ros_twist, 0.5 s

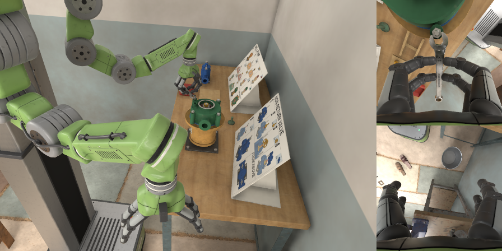R 445 -360 307, 0 -1 -100, 96 28 0, 126, tips 18 -82 142, 18 82 142, -18 82 142, -18 -82 142. L 426 391 208, 1 0 -100, -85 -52 -1, 9, tips 18 13 129, 18 -12 131, -18 -12 130, -18 12 130. Base. Camera 511 -654 836, -6 78 -62, 99 11 5

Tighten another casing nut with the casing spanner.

right_twist: {linear: {x: 0.000, y: 0.001, z: 0.000}, angular: {x: 0.00, y: 0.00, z: 0.00}}
right_gripper: {position: 0.126}
right_thumb: {thumb_x: 0.000, thumb_y: 0.000, thumb_z: 0.000}
right_index: {index_x: 0.000, index_y: 0.000, index_z: 0.000}
right_middle: {middle_x: 0.000, middle_y: 0.000, middle_z: 0.000}
right_ring: {ring_x: 0.000, ring_y: 0.000, ring_z: 0.000}
left_twist: {linear: {x: 0.012, y: -0.012, z: 0.001}, angular: {x: 0.00, y: 0.00, z: -0.02}}
left_gripper: {position: 0.000}
left_thumb: {thumb_x: 0.000, thumb_y: 0.000, thumb_z: 0.002}
left_index: {index_x: 0.000, index_y: 0.000, index_z: -0.002}
left_middle: {middle_x: 0.000, middle_y: -0.002, middle_z: 0.003}
left_ring: {ring_x: 0.000, ring_y: 0.000, ring_z: 0.000}
cmd_vel: {linear: {x: 0.000, y: 0.000}, angular: {z: 0.000}}
